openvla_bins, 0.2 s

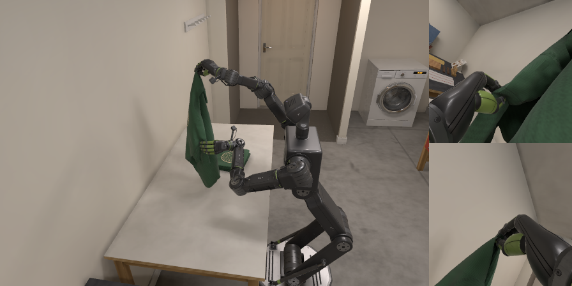R -89 -376 1557, -60 18 77, -42 -90 -11, 0, tips 18 49 121, 20 60 127, 4 49 123, -13 49 122, -27 51 109. L -69 6 1657, -98 0 19, 19 -8 98, 0, tips 17 -47 121, 23 -59 127, 5 -55 125, -13 -49 122, -28 -51 110. Base. Camera 1201, -6 -87 -49

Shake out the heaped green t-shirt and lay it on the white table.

132 128 136 128 119 123 0 128 128 128 128 128 128 128 128 128 128 128 128 128 128 128 127 131 105 109 138 129 0 128 128 128 128 128 128 128 128 128 128 128 128 128 128 128 128 128 128
